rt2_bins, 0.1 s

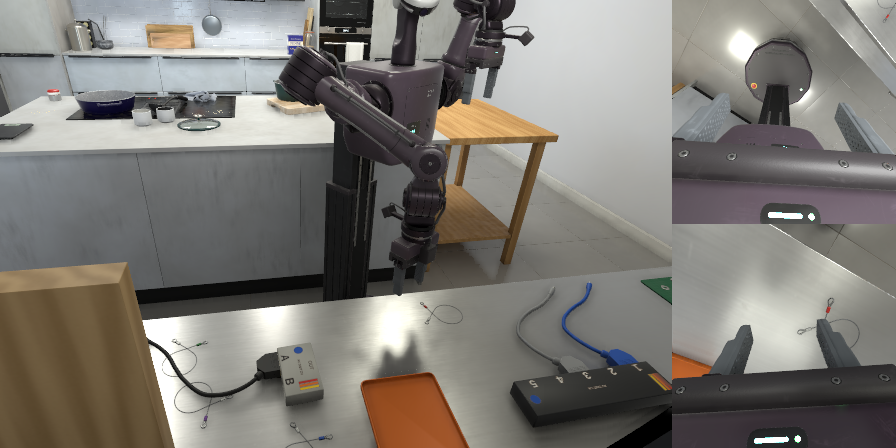R 404 -398 99, 0 -1 -100, 7 100 -1, 66. L 307 -19 445, 0 0 -100, 0 -100 0, 110. Base. Camera 777 -1061 655, -59 65 -49, 73 69 4

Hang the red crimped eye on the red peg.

0 131 142 119 127 128 124 195 128 128 128 128 128 128 0 128 128 128
